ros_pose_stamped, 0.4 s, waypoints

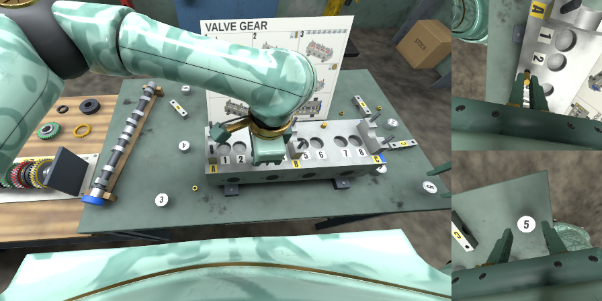R 268 -583 57, 0 1 -100, -100 0 0, 51. L 331 -86 149, 1 -1 -100, 100 1 1, 11. Base. Head -3 61. Camera 145 -4 520, 49 -3 -87, -6 -100 0
right_pose: {position: {x: 0.2685, y: -0.5833, z: 0.0571}, orientation: {x: -0.708, y: 0.706, z: 0.002, w: 0.002}}
right_gripper: {position: 0.0505}
left_pose: {position: {x: 0.3310, y: -0.0864, z: 0.1490}, orientation: {x: 0.704, y: 0.710, z: 0.000, w: 0.005}}
left_gripper: {position: 0.0105}
base: {forward: 0.0000, left: 0.0000, turn_left: 0.000}
head: {pan: -0.060, tilt: 1.063}

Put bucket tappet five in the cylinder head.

right_pose: {position: {x: 0.2685, y: -0.5833, z: 0.0411}, orientation: {x: -0.708, y: 0.706, z: 0.000, w: -0.004}}
left_pose: {position: {x: 0.3330, y: -0.0866, z: 0.1430}, orientation: {x: 0.704, y: 0.710, z: 0.001, w: 0.003}}
left_gripper: {position: 0.0000}
base: {forward: 0.0001, left: 0.0004, turn_left: -0.001}
